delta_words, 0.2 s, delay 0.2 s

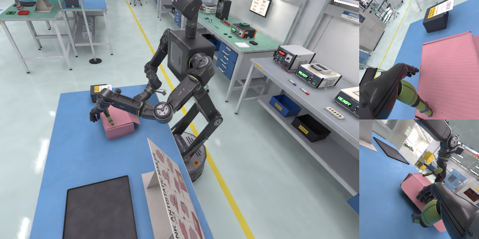R -204 803 922, -26 91 -32, -56 -41 -72, 40, tips 15 19 124, 21 75 125, 4 74 125, -13 75 121, -27 77 109. L -376 770 793, 14 99 -8, 87 -16 -46, 96, tips 15 13 123, 21 -106 124, 4 -106 125, -13 -106 122, -28 -103 103. Base. Camera 855, 5 67 74, 100 -8 0

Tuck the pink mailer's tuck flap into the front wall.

R right 6 down 9 away 4 tipright 1 open 1t500500500m500500500r500500501 L right 0 tipaway 0t500499501i501500500m500501500r500500500l500499499
